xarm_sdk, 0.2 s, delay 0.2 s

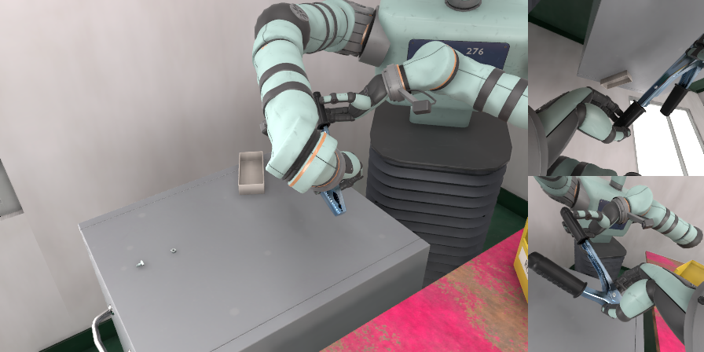R 534 -190 122, -40 -31 -86, -66 75 3, 27, tips 12 21 104, 17 62 105, 4 60 105. L 404 -226 195, 49 -86 16, 40 39 83, 21, tips 12 -22 105, 18 -55 105, 3 -54 106. Camera 1146 -91 570, -78 -26 -57, -29 96 -5
right.set_servo_cartesian([534.5, -190.1, 122.3, 178.0, -30.2, -138.0])
right.set_gripper_position(284)
right.move_thumb(12.3, 21.1, 104.0)
right.move_index(16.7, 61.6, 105.4)
right.move_middle(3.9, 59.6, 105.0)
left.set_servo_cartesian([404.0, -225.9, 195.2, 79.0, 32.4, 23.8])
left.set_gripper_position(217)
left.move_thumb(12.2, -21.7, 105.0)
left.move_index(17.7, -55.5, 105.5)
left.move_middle(3.5, -54.3, 106.0)

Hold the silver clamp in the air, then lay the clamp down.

right.set_servo_cartesian([534.4, -190.0, 122.7, 178.0, -30.2, -138.0])
right.set_gripper_position(126)
right.move_thumb(16.0, 50.6, 91.6)
right.move_index(16.7, 42.6, 100.1)
right.move_middle(3.6, 48.1, 101.1)
left.set_servo_cartesian([409.8, -222.9, 191.3, 79.0, 32.4, 23.8])
left.set_gripper_position(191)
left.move_thumb(12.1, -23.2, 104.5)
left.move_index(17.7, -55.2, 105.4)
left.move_middle(3.6, -52.7, 105.4)
